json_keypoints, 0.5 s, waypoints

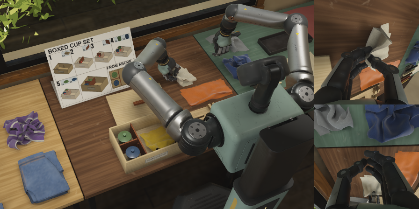R 648 -251 106, 14 0 -99, -99 -1 -14, 0, tips 0 -7 145, 23 3 146, 0 7 148, -23 2 146. L 632 12 43, 2 -44 -90, 1 -90 44, 0, tips 0 10 144, 23 4 144, 0 -8 147, -23 0 145. Base. Camera -566 753 1554, 55 -30 -78, -42 -91 5
{"right": {"points": [630.8, -251.4, 224.6, 657.8, -250.9, 107.3, 638.0, -251.1, 104.4], "thumb": [0.0, -7.0, 145.0], "index": [23.0, 3.1, 146.3], "middle": [0.0, 7.4, 147.8], "ring": [-23.0, 2.4, 146.2]}, "left": {"points": [630.0, 64.2, 150.8, 632.4, 2.4, 47.4, 632.1, 20.7, 38.5], "thumb": [0.0, 10.0, 143.6], "index": [23.0, 3.8, 144.4], "middle": [0.0, -8.0, 147.0], "ring": [-23.0, -0.3, 144.7]}, "base": [0.0, 0.0, 0.000]}

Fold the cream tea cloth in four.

{"right": {"points": [630.5, -251.1, 224.6, 657.8, -250.7, 107.3, 638.0, -250.9, 104.4], "thumb": [0.0, -4.1, 144.0], "index": [23.0, 3.2, 146.3], "middle": [0.0, 3.8, 146.8], "ring": [-23.0, 2.3, 146.2]}, "left": {"points": [631.2, 92.4, 140.0, 633.3, 27.3, 38.7, 633.1, 45.0, 29.3], "thumb": [0.0, 1.9, 140.1], "index": [23.0, 5.3, 143.6], "middle": [0.0, -0.8, 144.2], "ring": [-23.0, 0.3, 143.7]}, "base": [-0.1, -0.1, 0.000]}
